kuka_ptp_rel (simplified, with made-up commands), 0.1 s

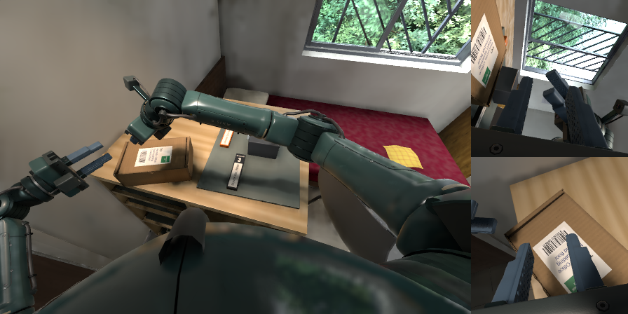R joints 67 3 -70 83 -130 61 19, 526 168 191, 40 59 -71, 83 -56 0, 35. L joints 3 21 19 98 -78 68 19, 493 269 176, 63 -78 -1, 0 0 100, 35. Torso joints 397. Base. Head -12 50. Camera 105 -16 540, 63 -13 -77, -21 -98 0

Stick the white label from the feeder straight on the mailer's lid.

END
